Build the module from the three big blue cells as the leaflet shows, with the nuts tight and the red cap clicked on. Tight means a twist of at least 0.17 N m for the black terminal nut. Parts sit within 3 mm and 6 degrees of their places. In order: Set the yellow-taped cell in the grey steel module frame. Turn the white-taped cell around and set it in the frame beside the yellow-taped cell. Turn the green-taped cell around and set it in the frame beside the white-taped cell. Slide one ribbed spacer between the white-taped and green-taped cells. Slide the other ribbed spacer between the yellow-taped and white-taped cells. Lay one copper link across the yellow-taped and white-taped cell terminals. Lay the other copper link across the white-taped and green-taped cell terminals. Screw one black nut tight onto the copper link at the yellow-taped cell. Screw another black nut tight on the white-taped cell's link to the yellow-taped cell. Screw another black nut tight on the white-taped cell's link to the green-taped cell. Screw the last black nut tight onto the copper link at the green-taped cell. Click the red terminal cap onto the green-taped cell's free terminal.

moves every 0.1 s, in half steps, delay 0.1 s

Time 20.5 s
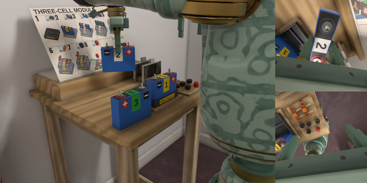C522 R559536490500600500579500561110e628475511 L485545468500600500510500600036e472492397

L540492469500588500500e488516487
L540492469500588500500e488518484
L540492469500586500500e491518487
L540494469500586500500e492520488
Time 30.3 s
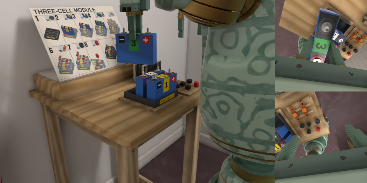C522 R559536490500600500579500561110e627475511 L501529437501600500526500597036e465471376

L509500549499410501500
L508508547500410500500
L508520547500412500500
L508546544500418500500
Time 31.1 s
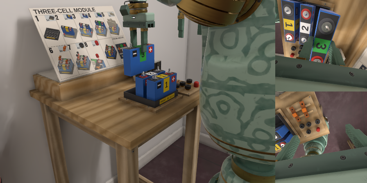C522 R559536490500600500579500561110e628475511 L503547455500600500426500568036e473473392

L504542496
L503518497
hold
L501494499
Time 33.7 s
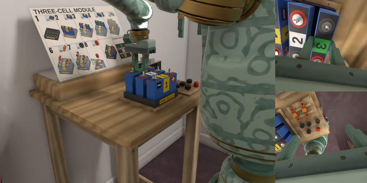C522 R559536490500600500579500561110e628475511 L504565454499600499427500568036e473482396

hold
L501492499500500500500
hold
hold
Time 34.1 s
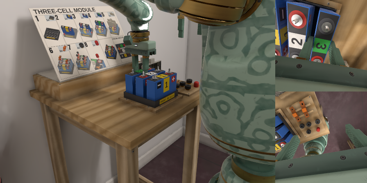C522 R559536490500600500579500561110e628475511 L504565454499600499427500568036e473482396

L501494499
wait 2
R489504500500512500460 L501492499499500499510
R473508503500526500460 L501496499499500499504
R449516509500548500460 L500484497
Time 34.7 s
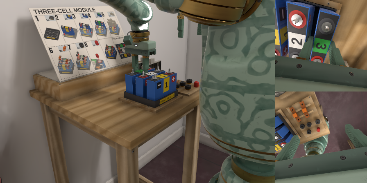C522 R557536490500600500583500556080e624475512 L504565454500600499427500568046e473482396

R427524512500568500460 L499470496
R412530516500582503500 L492454483
R402532517500590503500 L483450464
R399534517500592503500 L472458436
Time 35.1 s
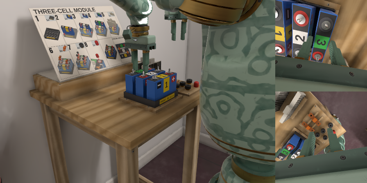C522 R541542494500600500600500508030e607478513 L503558452500600499427501568040e471477391

R400534515501590501500 L461472419500500500540
R404536517501588501500 L457480409
R416538515500578503500 L457480409
R447542510500552503500 L459480408
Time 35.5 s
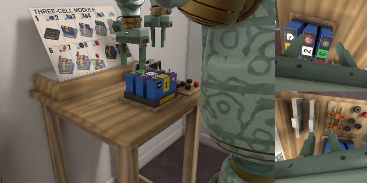C522 R521550497501600500585499447030e589484510 L495552435500600500427500568080e463472372

R477540505501522501500 L459480408
R496524501501506501500 L459480408
L459480408
L459482410
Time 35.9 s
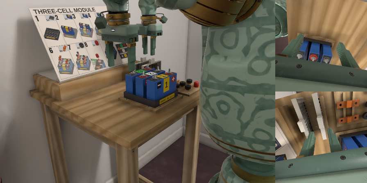C522 R516557498501600500574499433030e586488510 L486548416500600500427500568080e459472349

L458482413
L465484423
L473488438
L482492460
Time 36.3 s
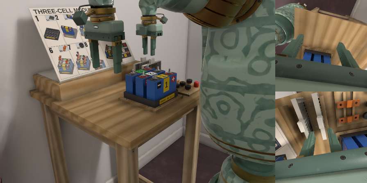C522 R516557498500600500574500433030e586488510 L478544399500600500427500568080e460475329

R500500500 L490494477
hold
hold
L500500500500500500500
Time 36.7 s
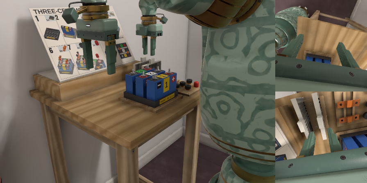C522 R516557498500600500574500433030e586488510 L476543395500600499427500568080e461476326

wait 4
R501498499
hold
hold
hold
R508506506
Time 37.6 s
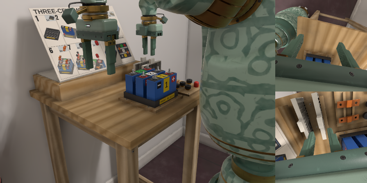C522 R516557498500600500574500433030e586488510 L476543395500600499427501568080e461476326

R515516513501502501500
R518524516
R514528512
R508530506
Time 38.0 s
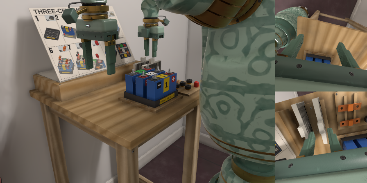C522 R519560501500600500574501433030e589490511 L476543395500600499427501568080e461476326

R504526502
R501516499
hold
hold
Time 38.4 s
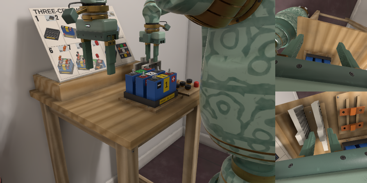C522 R520565501500600501574500433030e589492511 L476543395500600499427501568080e461476326

R500498500500500500470
hold
hold
hold
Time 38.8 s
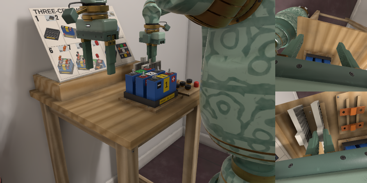C522 R520565501500600500574500433011e589492511 L476543395500600499427501568080e461476326

R501496499
R501480499
R500460497
R496442487
